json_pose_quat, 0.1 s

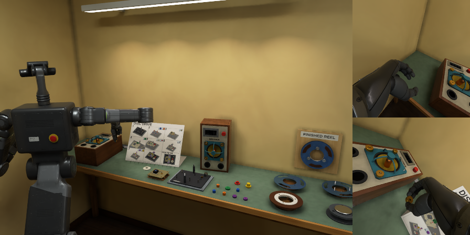R 406 -295 165, 1 0 -100, 99 13 1, 15, tips 15 33 124, 23 62 125, 6 63 125, -10 43 56, -22 42 51. L 402 129 222, 25 -66 -71, -94 -35 0, 29, tips 15 -25 124, 24 -68 125, 6 -69 126, -10 -40 66, -21 -39 60. Base. Camera -1505 -610 836, 96 -7 -26, -8 -100 -2
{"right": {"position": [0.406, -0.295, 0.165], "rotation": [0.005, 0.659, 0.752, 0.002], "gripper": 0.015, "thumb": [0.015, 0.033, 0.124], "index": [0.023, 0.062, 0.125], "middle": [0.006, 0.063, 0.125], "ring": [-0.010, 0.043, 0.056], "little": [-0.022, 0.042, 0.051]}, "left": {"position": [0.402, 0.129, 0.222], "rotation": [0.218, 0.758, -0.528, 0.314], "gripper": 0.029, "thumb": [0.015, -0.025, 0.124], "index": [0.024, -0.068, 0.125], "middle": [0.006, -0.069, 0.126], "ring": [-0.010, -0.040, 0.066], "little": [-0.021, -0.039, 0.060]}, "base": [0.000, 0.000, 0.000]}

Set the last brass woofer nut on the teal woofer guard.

{"right": {"position": [0.407, -0.269, 0.205], "rotation": [0.004, 0.638, 0.770, 0.001], "gripper": 0.000, "thumb": [0.016, 0.044, 0.120], "index": [0.022, 0.056, 0.123], "middle": [0.006, 0.057, 0.122], "ring": [-0.010, 0.042, 0.056], "little": [-0.021, 0.041, 0.051]}, "left": {"thumb": [0.015, -0.024, 0.124]}}
